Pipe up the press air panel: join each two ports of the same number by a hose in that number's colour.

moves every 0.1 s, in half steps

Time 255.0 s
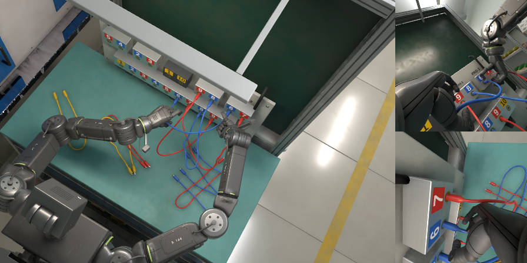C567 R577858406464527589530594483021t514516590i514563591m505536563r492534555l482533549e561831299 L532849398565568534442573464023t514485590i514435591m505464563r491466555l482467549e424872388

R502494486
R510490467
R507486433498498499500l501499501
R497486398498494496500
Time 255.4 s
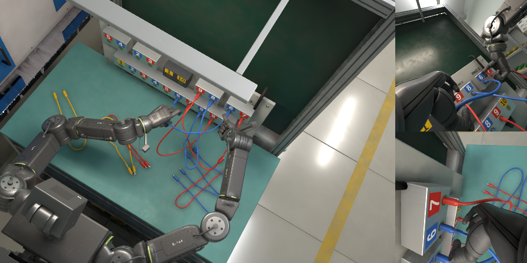C567 R578857401464528589530594483021t514516590i514563591m505537563r492534556l482533549e563831294 L532849398565568534442573464023t514485590i514435591m505464563r491466555l482467550e424872388

R482488372500492494500m500500499 L486488491
R468492358499488492500 L472470484
R461498354498486490500 L441466479497500503500
R453500354498484487500 L412476483492504509500e440480525
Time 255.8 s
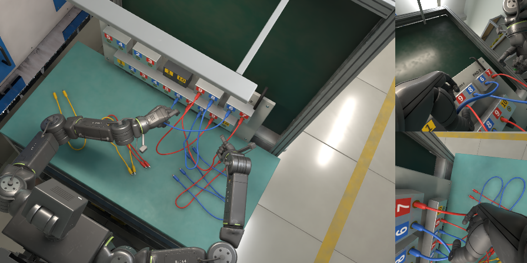C567 R575856379461530587535592484021t514516590i514563591m505537563r492533556l482532550e567832271 L528846396565569534442573464023t514485590i514435591m505464563r491466555l482467550e422870390

R449520365497474479500 L385508494487506518500e406486528
R443544381496460468500 L369544507481510526500e376492523
R438574406492446457500 L357572515479512532500
R429590432488436448500 L340578517474514533500t495509497
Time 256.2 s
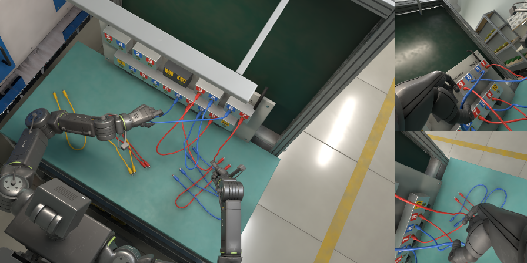C567 R568864358451539578552585490021t514516590i514563591m505537562r492533556l482532550e565837251 L511853397556579524432561460017t517479592i514435591m505464563r491466555l482467550e404870393

R417598456491436445500 L328580518474514533500
R421614476490438450500 L350590523473514535500t499503500
R426624492494448461500 L372600528472514536500
R418622504496458471500 L383604530473514535500t501499500
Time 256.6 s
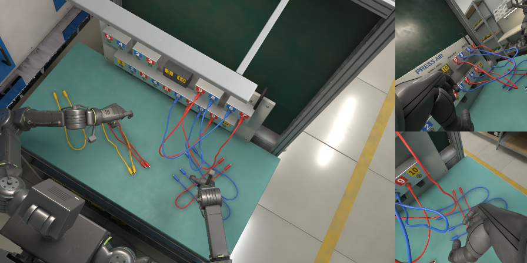C567 R553883351441559555575565510021t514516590i514563591m505537562r492533556l482532550e565840249 L482868400541591508418540459024t513486590i514435591m505464563r491466555l482467550e377868391

R406614512499466476500 L391608536476512532500t500499500
R398608519500468479500e514514570 L404614542478512529500
R390600531499462476500e514512598 L423622548481510526500
R388588547499454467500 L446626551482508524500
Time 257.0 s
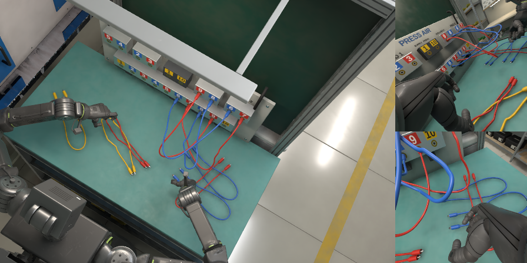C567 R536902354440568542580555526021t514516590i514563591m505537562r492533556l482532550e567843260 L465887406525597493410520461024t513486590i514435591m505464563r491466555l482467550e362866385

R386568561496444458500 L461630553483508523500
R385548571494438448500 L468626554486506520500
R387534575494436445500 L473614548489506517500
R387528575495436444500e446498679 L476594540491504514500
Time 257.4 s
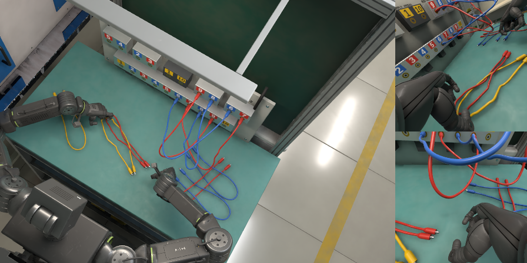C567 R517913365450584520578534553021t514516590i514563591m505537562r492533556l482532550e565845287 L459909415512598483407505464024t513486590i514435591m505464563r491466555l482467550e364871384

R402522567496442449500e440490656 L484562526494504510500
R419516552497452461500
R448512534498470475500 L497510500
R473504517499484486500
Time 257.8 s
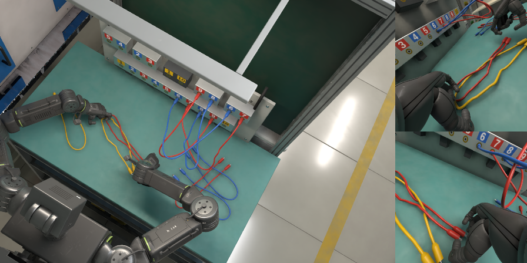C567 R503918375470595505565517574021t514516590i514563591m505537562r492533556l482532550e556844310 L457918419508598480406500465024t513486590i514435591m505464563r491466555l482467550e366873384

hold
hold
hold
hold
hold
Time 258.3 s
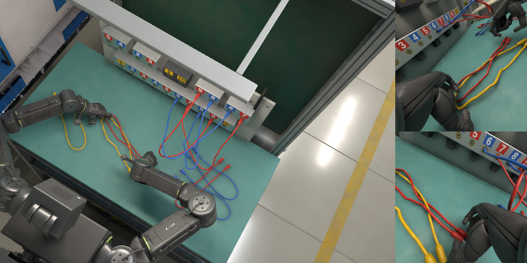C567 R502918376472596504564515576021t514516590i514563591m505537562r492533556l482532550e555844312 L457918418507598480406500465024t513486590i514435591m505464563r491466555l482467550e366873384

hold
R504500498 L503498497
hold
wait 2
R500500500 L501500496
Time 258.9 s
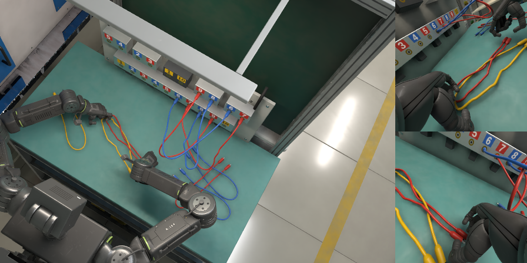C567 R503918376472596504564515576021t514516590i514563591m505537562r492533556l482532550e555844312 L457917418507598480406500465024t513486590i514435591m505464563r491466555l482467550e367873384

R493510512 L509510486t500496500i500505500
R485522524 L518522473
R481532531 L520532467i500505500e510510498
R483536530 L520534470i500503500
